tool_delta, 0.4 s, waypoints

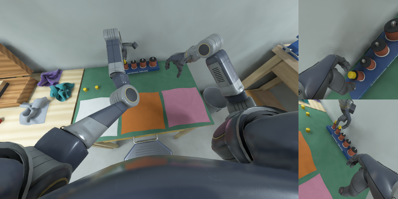R 139 432 431, -1 100 0, -61 0 79, 70, tips 15 4 125, 24 89 125, 6 89 125, -10 40 66, -22 39 59. L -181 477 579, -15 99 -6, -4 -7 -100, 41, tips 15 -19 124, 23 -74 126, 7 -75 125, -10 -41 64, -22 -40 58. Base. Head -8 61. Camera 1394, 0 87 49, 100 0 0

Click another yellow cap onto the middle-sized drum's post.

R500500500501500500501t499499500i500500500r500500500l500500500 L498501488t500501500i500500500m500500500r500500501l501501502 B501500500
